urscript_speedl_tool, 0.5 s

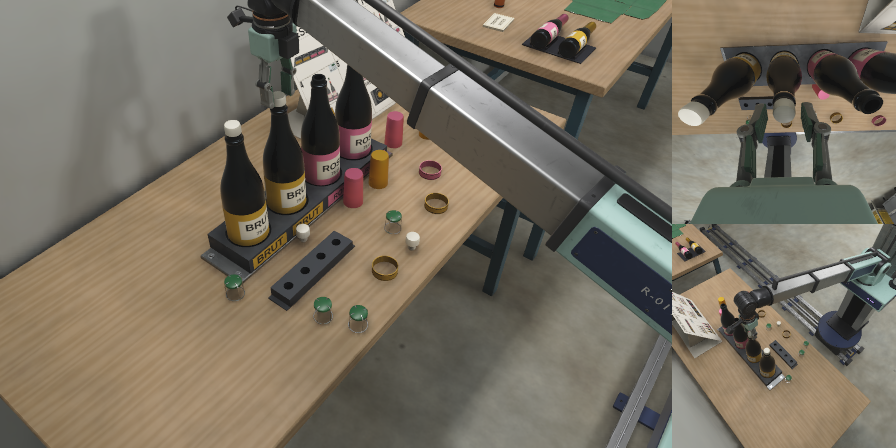R -111 590 951, 0 100 0, 62 0 79, 44. Camera 911, 0 70 71, 100 0 0

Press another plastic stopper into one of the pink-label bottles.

speedl(in_tool([-0.063, -0.027, -0.051, 0.00, 0.04, 0.00]), a=5)
rq_move(117)
